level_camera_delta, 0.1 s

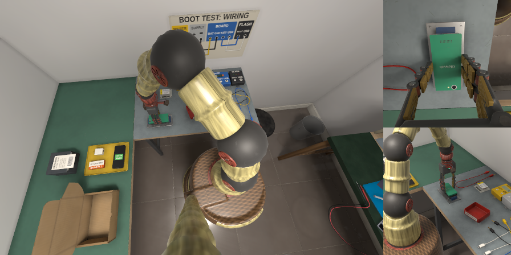R -211 818 408, 0 100 -1, 12 -1 -99, 58. Camera 878, 0 92 38, 100 0 0

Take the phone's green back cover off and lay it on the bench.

R506489507500500500488
